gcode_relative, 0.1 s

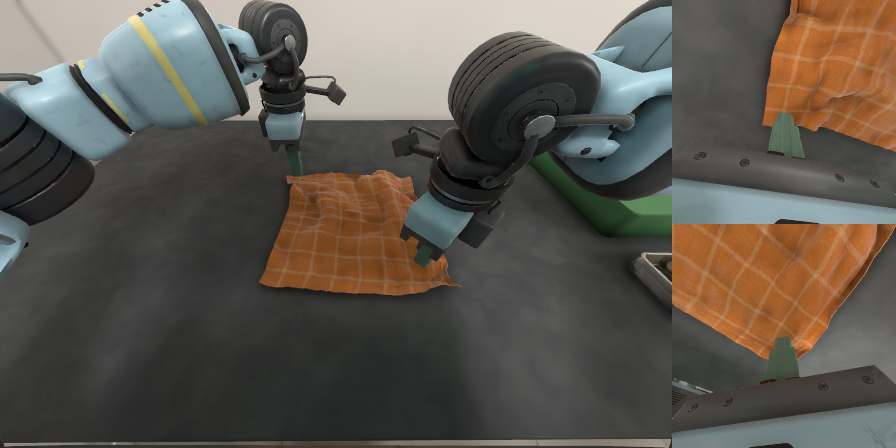R 427 -126 39, 0 0 -100, 70 -72 0, 0. L 634 80 42, 1 -2 -100, -100 0 -1, 0. Base. Head 0 49. Camera 251 0 310, 66 0 -75, 0 -100 0

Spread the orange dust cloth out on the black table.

T1 G91 G1 X0.1 Y0.1 Z-6.4 A0.0 B0.0 C0.0 S0.3
T2 G91 G1 X0.7 Y-1.4 Z-7.0 A0.0 B0.0 C0.0 S0.5
